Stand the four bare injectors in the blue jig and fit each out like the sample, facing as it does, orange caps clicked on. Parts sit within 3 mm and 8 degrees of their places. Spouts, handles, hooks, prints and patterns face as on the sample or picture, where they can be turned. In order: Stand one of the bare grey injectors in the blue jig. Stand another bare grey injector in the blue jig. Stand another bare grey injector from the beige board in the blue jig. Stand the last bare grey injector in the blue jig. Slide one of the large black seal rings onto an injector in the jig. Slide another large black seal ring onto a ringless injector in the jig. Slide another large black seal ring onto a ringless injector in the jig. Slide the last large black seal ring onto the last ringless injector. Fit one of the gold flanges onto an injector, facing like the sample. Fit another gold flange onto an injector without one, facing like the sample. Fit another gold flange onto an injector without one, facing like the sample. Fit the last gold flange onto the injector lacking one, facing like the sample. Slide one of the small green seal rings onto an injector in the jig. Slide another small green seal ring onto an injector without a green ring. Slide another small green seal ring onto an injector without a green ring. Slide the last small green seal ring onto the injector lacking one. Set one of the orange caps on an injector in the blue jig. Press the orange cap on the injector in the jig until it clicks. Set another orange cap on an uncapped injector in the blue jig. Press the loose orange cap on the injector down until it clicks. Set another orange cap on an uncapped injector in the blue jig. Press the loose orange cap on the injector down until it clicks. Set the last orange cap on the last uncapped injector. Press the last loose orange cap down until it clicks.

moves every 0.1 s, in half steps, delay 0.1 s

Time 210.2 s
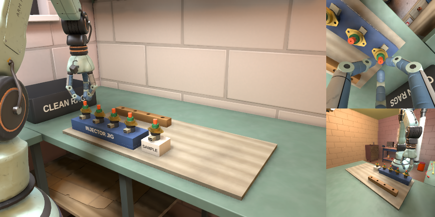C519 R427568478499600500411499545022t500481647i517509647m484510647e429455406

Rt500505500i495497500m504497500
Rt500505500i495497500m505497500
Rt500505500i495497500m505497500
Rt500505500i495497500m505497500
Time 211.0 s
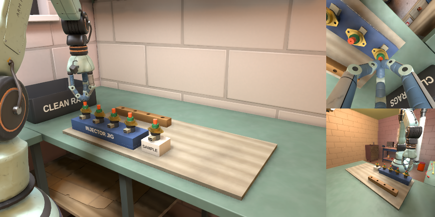C519 R427568478499600500411499545001t500492647i507504648m492504647e429455406

R500518500t500506497
R500520500
R500524500t500505498
R501528501499500499500
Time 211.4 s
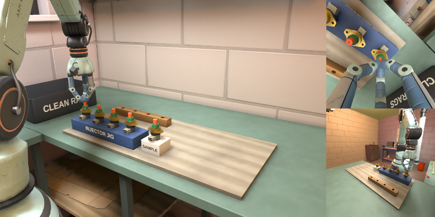C519 R427569478499600501411499545000t500493647i506504647m493504647e429456407

R501530501
hold
R501520501
R501504501
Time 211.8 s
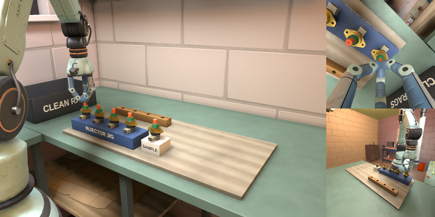C519 R427569478500600501411499545000t500493646i506504646m493504647e429456407

R501496501
R500494500
hold
hold
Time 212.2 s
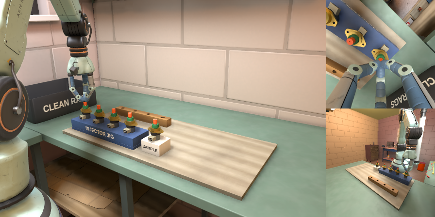C519 R427569478500600500411500545000t500493647i506504647m493504647e429455407

hold
Rt500501499i497498498m503498498
Rt500487501i510505500m490506500
Rt500473500i524514500m476514500
Rt500471500i528516500m472516500
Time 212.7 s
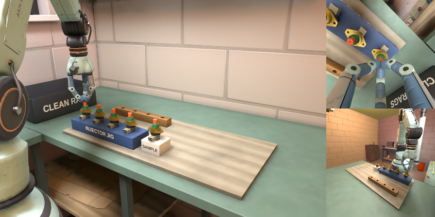C519 R427568478500600500411500545009t500486647i510506647m489506647e429455407

Rt500478499
hold
hold
hold
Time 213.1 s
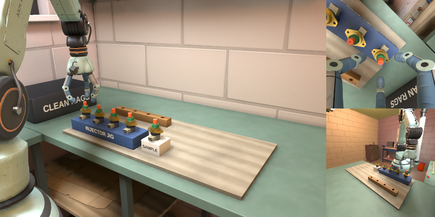C519 R427568478500600500411500545064t500459647i534520647m465520647e429455407

R500494500
R500480500
R500462500500508500500
R500446500500524500500
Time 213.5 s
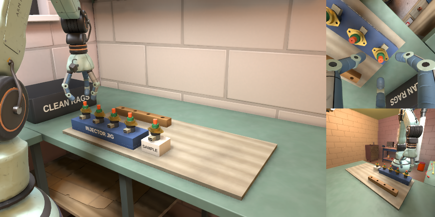C519 R427565478500600500411500546066t500459647i535520647m464520647e429455406

R499436499500534500500
R499430496500536500500
R497430494500536500500
R495432494499536501500
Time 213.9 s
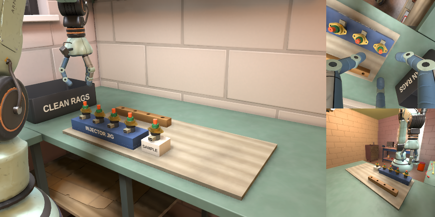C519 R427551478500600501425500566066t500459647i535520647m464520647e428452399

R493442493499536501500
R496456493500536500500
R497470497500528500500
R499488499500512500500
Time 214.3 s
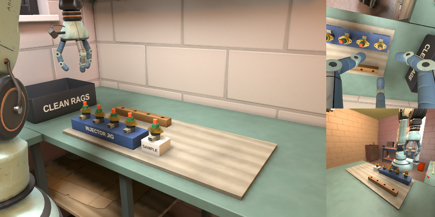C519 R426539476500600501446499584066t500459647i535520647m464520647e428449393

hold
hold
hold
hold
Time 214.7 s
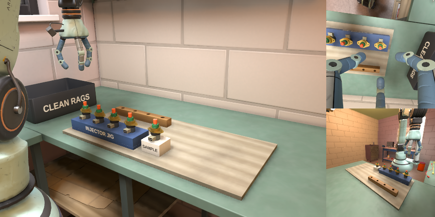C519 R426539476500600501448499585066t500459647i535520647m464520647e428449393

hold
hold
hold
hold
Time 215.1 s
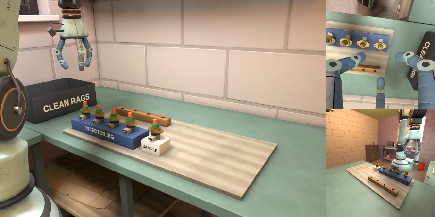C519 R426539476500600501448499585066t500459647i535520647m464520647e428449393

done
